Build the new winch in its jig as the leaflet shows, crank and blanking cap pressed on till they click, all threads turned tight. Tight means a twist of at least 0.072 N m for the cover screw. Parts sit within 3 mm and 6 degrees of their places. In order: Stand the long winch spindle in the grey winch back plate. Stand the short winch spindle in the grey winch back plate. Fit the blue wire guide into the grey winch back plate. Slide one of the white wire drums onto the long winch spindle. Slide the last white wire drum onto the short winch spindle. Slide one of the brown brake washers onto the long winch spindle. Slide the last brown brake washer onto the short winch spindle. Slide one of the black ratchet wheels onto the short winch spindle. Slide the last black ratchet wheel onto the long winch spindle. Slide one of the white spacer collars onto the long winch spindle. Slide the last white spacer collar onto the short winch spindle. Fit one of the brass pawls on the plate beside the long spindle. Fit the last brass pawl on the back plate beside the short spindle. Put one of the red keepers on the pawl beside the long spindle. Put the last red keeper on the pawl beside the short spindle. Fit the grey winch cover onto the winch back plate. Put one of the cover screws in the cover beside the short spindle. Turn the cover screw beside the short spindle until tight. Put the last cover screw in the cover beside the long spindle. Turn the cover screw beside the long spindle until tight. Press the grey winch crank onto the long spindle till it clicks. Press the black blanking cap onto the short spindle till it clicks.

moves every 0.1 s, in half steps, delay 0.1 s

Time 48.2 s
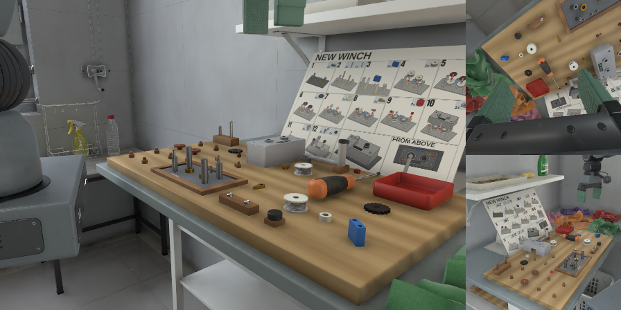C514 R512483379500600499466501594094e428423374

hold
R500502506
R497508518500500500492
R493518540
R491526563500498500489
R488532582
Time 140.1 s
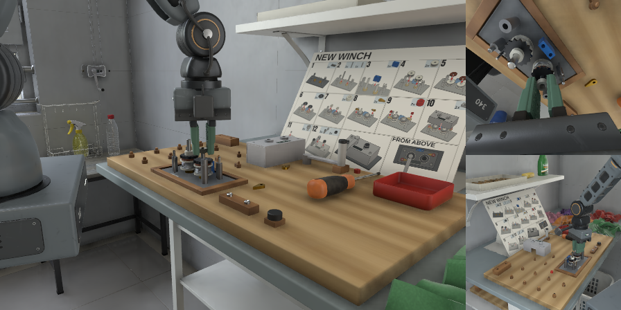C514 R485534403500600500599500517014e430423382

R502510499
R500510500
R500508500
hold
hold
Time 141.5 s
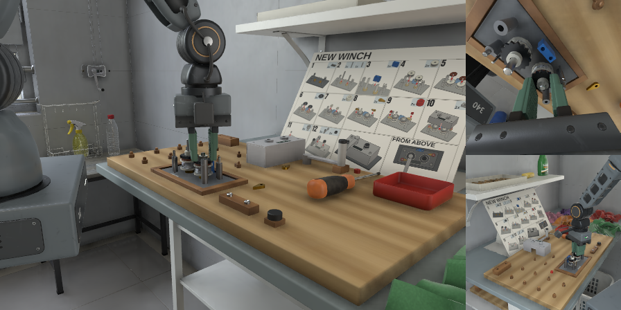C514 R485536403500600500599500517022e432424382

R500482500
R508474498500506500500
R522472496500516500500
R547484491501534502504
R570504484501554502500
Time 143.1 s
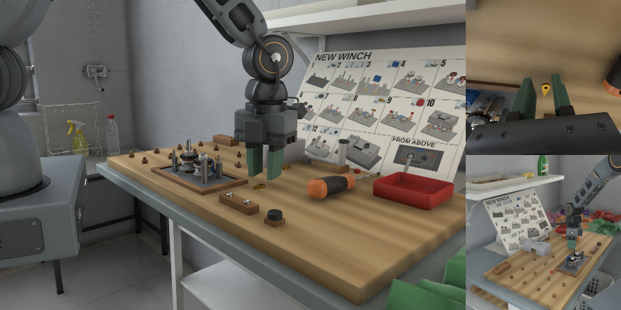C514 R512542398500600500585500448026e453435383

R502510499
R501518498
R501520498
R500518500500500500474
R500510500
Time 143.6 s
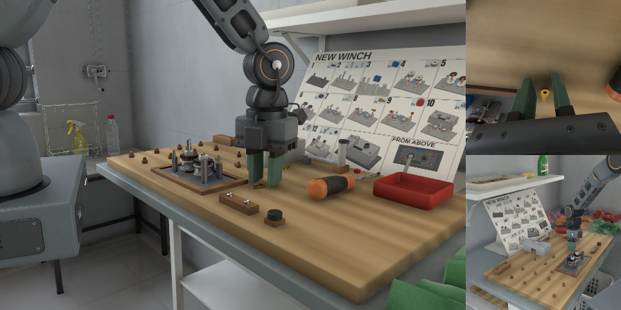C514 R513546397500600500585500448026e455436384

hold
hold
hold
hold
hold
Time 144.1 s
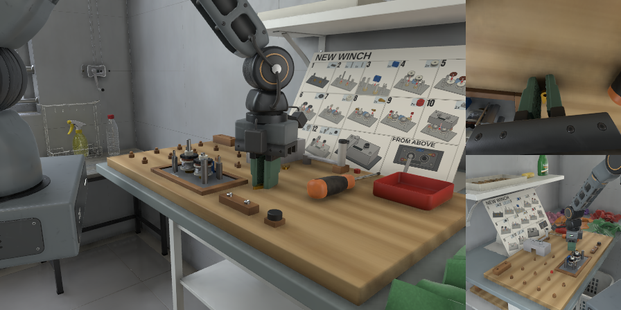C514 R513546397500600500585500448011e455436384

R500492500
R497478503500498500500
R484460509500484500500
R463450517500464500500
R441446525500444500500
R424450532500428500500
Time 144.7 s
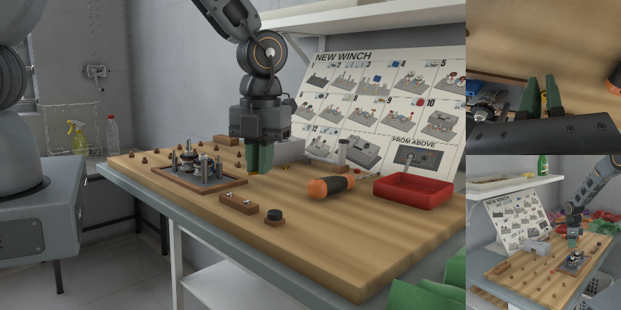C514 R507537400501600500594500465011e445430383

R415454537500418500500
R414460539501414502500
R412468540501412502500
R414478539501416502500
R417490536501420502500
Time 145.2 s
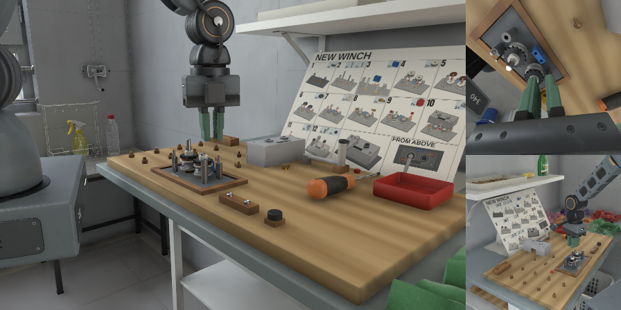C514 R484527410501600500591499541011e424422381

R425498534501426502500
R437504528500438500500
R454512520500454500500
R474524512501474502500
R489534505501490502500
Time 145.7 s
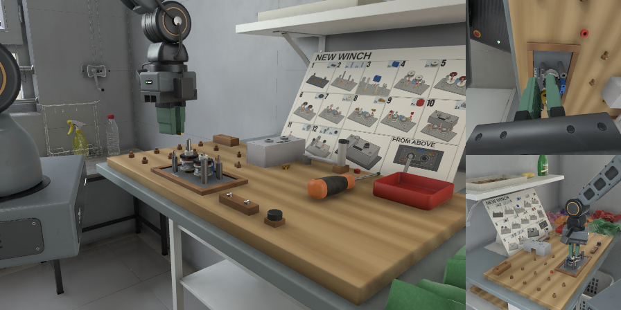C514 R467528417501600500555500584011e418421380

R498532501
R500520500
R500508500
hold
hold
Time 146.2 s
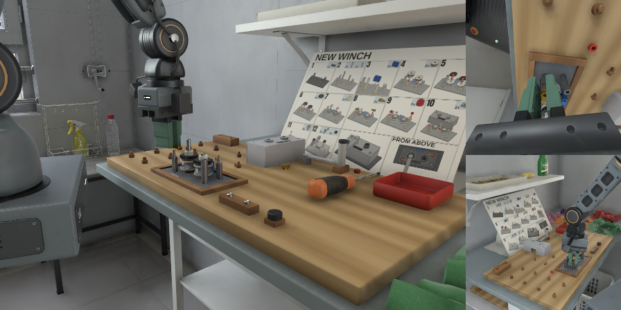C514 R467533418500600500553500585011e421422383

hold
R502500499500504500500
R502502499500508500500
R502502499500512500500
R500502500500510500500
R500506500500506500500
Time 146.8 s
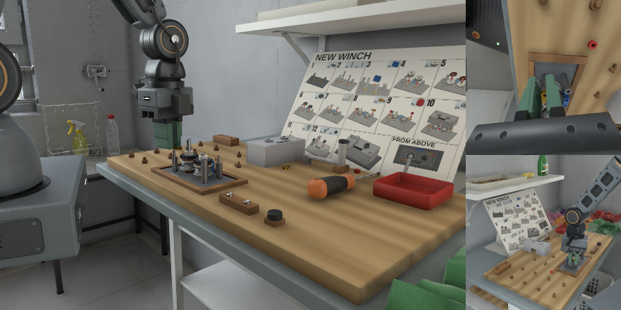C514 R467534418500600500559500581011e421422383

R500508500
R500510500
R500510500
R500508500
R500508500
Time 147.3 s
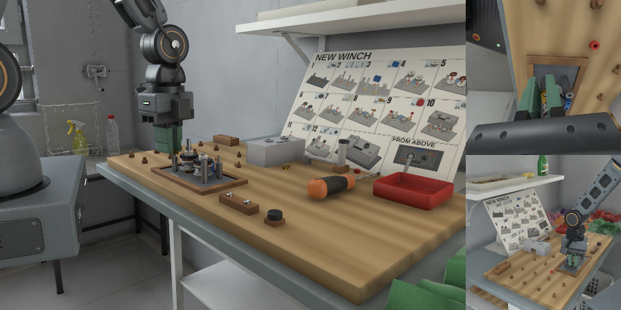C514 R467536418500600500560500580011e423422384

R500510500
R500508500
R500504500
hold
hold
R499500498500496500500
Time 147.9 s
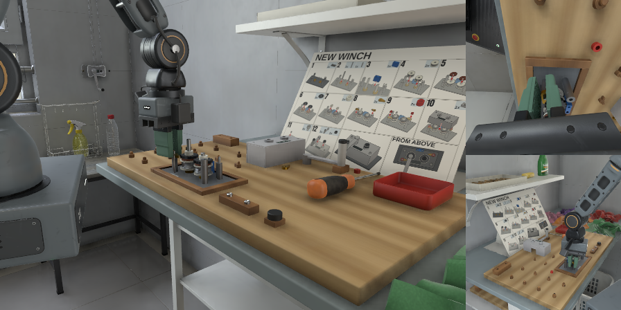C514 R467538418500600500560500580011e424423385

R499500498500494500510
R500500500500496500508
R500500500
hold
hold
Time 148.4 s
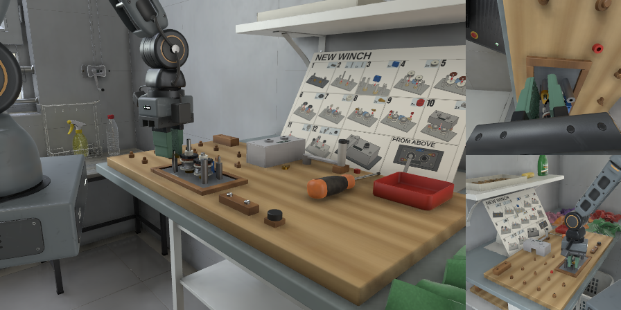C514 R467538417500600500557500582019e424422385

hold
R500498500
R500488500
R500474500
R500458500
R502448501
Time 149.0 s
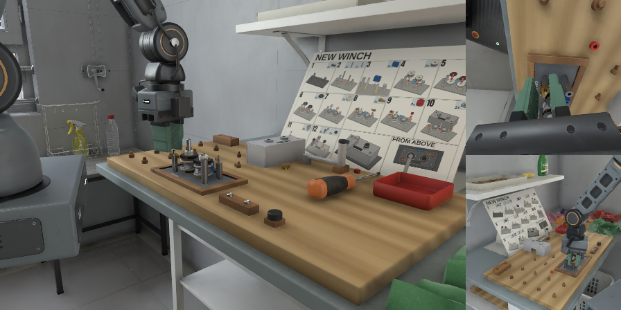C514 R467532417500600500557500582019e420421382

R519454501500510500500
R540470501500524500500
R567490502500540500500
R588502504500554500500
R603510504500562500500
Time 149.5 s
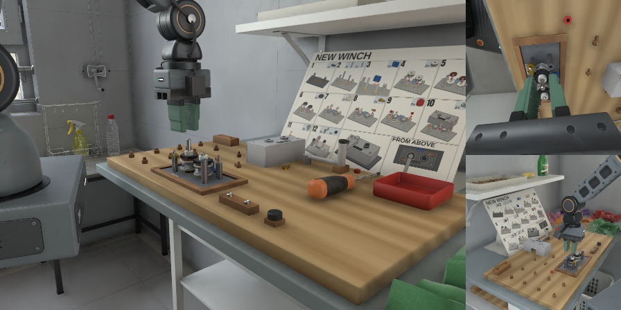C514 R480526418500600500578500563019e425422383

R607516503500564500500
R607518503500564500500
R605518503500564500500
R603518504499562498500
R597518503499558498500
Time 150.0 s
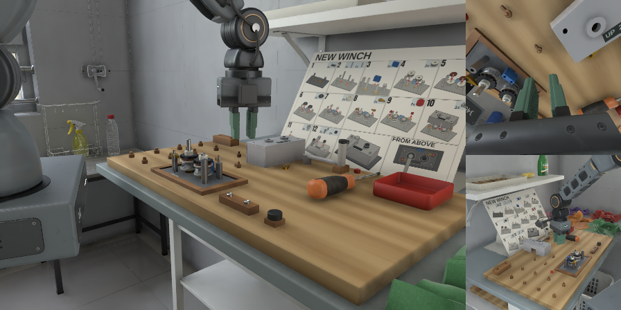C514 R509530419499600500600501507019e446432390

R580516502499548498500
R563518501499538498500
R540524501499524498500
R519530501500512500500
R507526502
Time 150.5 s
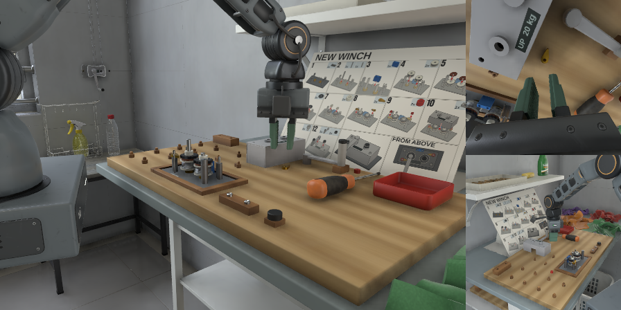C514 R523536419500600500597500477019e458441393

R502518501
R500508500
R498504501
hold
hold
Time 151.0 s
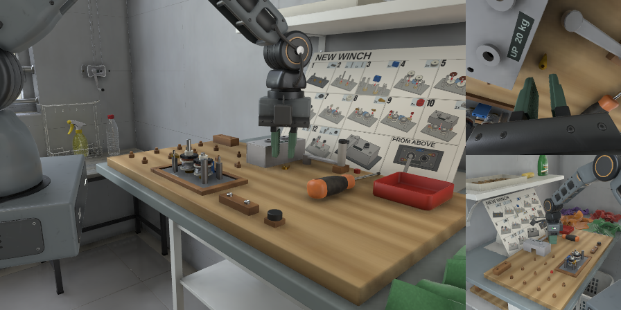C514 R524538420500600500597500477019e459442393

R502510501500512500500
R503520503500522500500
R501528504500518500500
R501532502
R500528500
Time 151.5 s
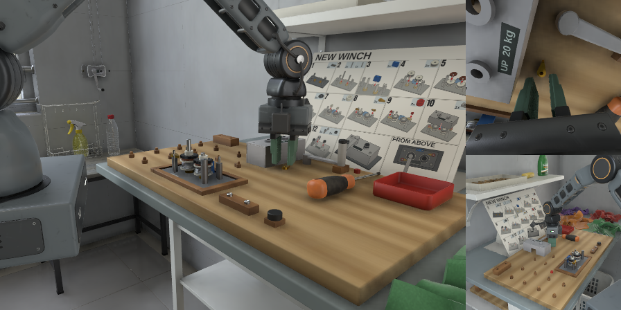C514 R524544420500600500594500466019e461444394

R500518500500500500481
R500508500
hold
hold
hold
hold
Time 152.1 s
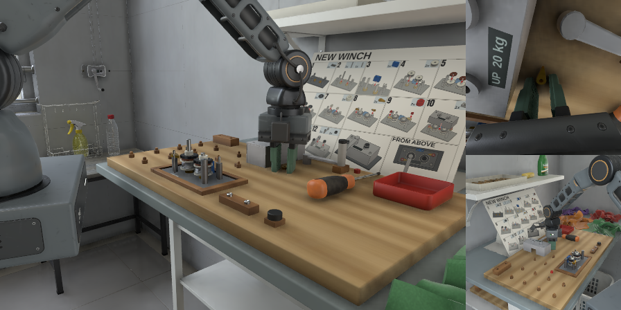C514 R524546420500600500594500466017e462445395

hold
hold
R498500501
R498486501
R500468500
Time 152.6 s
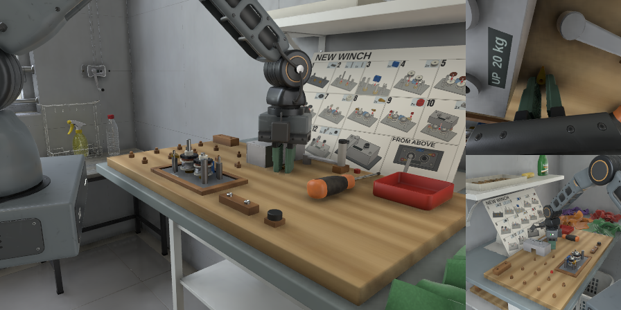C514 R524545420500600500594500466011e462445395

R502446499
R499434498500496500500
R487446491500482500500
R474464482500466500500
R459482472500446500500
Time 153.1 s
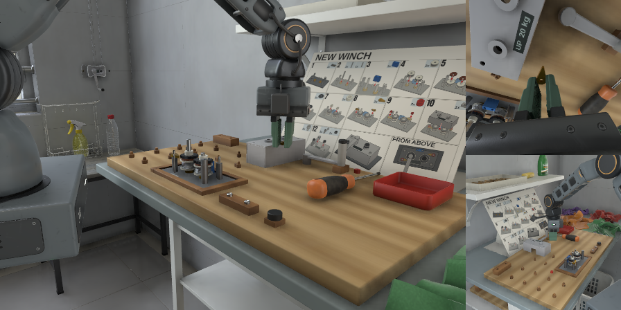C514 R521532418500600500598500479011e455438391

R446492465500428500500
R443498460500420500500
R440498459500418500500
R441500461500420500500
R444500464498424501500
